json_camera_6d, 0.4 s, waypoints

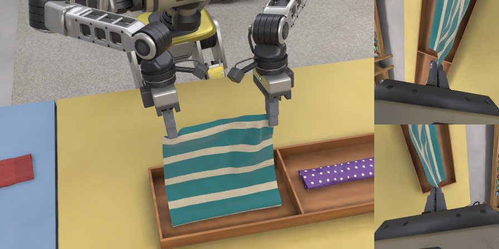R -33 15 989, 17 85 51, 18 48 -86, 2. L 189 -11 1025, 12 86 50, -18 -48 86, 2. Base. Camera 973, 0 -65 -76
{"right": {"position": [-0.033, 0.015, 0.989], "rotation": [0.970, -0.234, 0.072, 0.180, 0.480, -0.858], "gripper": 0.002}, "left": {"position": [0.189, -0.011, 1.025], "rotation": [-0.977, 0.190, -0.099, -0.180, -0.478, 0.859], "gripper": 0.002}, "base": [0.000, 0.000, 0.000]}

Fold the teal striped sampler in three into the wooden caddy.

{"right": {"position": [-0.034, 0.003, 0.985], "rotation": [0.970, -0.233, 0.072, 0.179, 0.482, -0.858], "gripper": 0.004}, "left": {"position": [0.189, -0.024, 1.020], "rotation": [-0.977, 0.190, -0.099, -0.181, -0.481, 0.858], "gripper": 0.000}, "base": [0.000, 0.000, 0.000]}
